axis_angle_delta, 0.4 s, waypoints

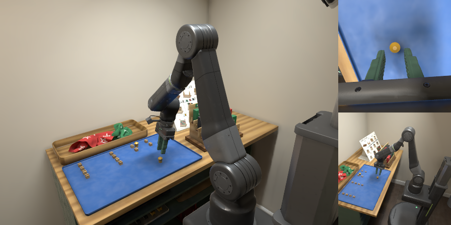R 486 -14 73, 4 23 -97, 99 -17 0, 31. Base. Camera -268 495 618, 75 -56 -36, -60 -80 -2

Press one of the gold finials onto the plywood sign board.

position: 0.1 0.5 -0.3; rotation: 1.00 -0.02 0.09 0.7
base: 0.0 0.0 0.0
